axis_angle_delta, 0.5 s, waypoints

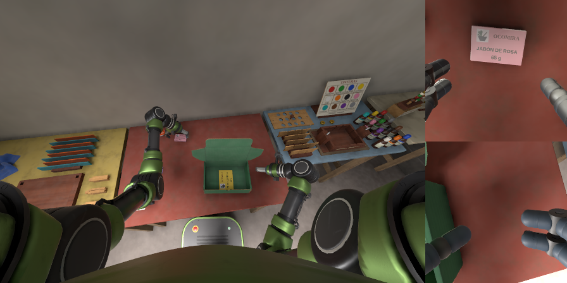R 387 -297 114, 34 -5 -94, -12 -99 1, 47, tips 0 -32 129, 12 31 130, -12 31 130. L 636 202 85, 17 2 -99, -10 -99 -4, 95, tips 0 57 145, 12 -56 147, -12 -56 147. Base. Camera 102 -1 881, 52 -1 -85, -2 -100 0

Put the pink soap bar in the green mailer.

right position: -0.1 -0.1 0.0; gripper: 4.6; thumb: 0.0 0.0 0.0; index: 0.0 0.0 0.0; middle: 0.0 -0.1 0.0
left position: 3.1 -0.1 -0.3; rotation: 0.04 -0.96 0.29 0.5; gripper: 9.6; thumb: 0.0 0.0 0.0; index: 0.0 0.0 0.0; middle: 0.0 0.0 0.0
base: -0.1 -0.1 0.0
